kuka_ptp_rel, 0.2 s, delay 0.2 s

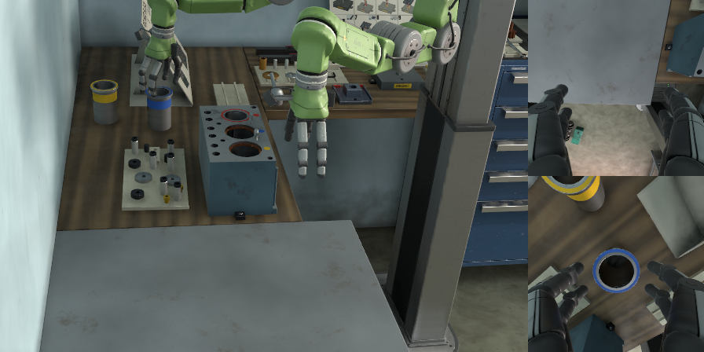R joints 0 38 32 18 145 102 -84, 680 -215 135, 7 -6 -100, -62 -79 0, 86, tips 19 -51 146, 18 51 147, -18 51 147, -18 -51 147. L joints 40 -8 94 30 67 -156 117, 418 480 291, 0 0 -100, 0 -100 0, 126, tips 18 74 147, 18 -74 147, -18 -74 147, -18 74 147. Torso joints 841. Base. Camera 745 1770 1017, -16 -85 -51, -99 15 6

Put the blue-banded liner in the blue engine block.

R: PTP_REL {A1 0.02, A2 0.24, A3 -0.29, A4 -0.08, A5 0.07, A6 -0.13, A7 0.05}
R: GRIP(86.1)
L: PTP_REL {A1 -0.07, A2 0.10, A3 -0.08, A4 -0.04, A5 -0.05, A6 0.03, A7 0.03}
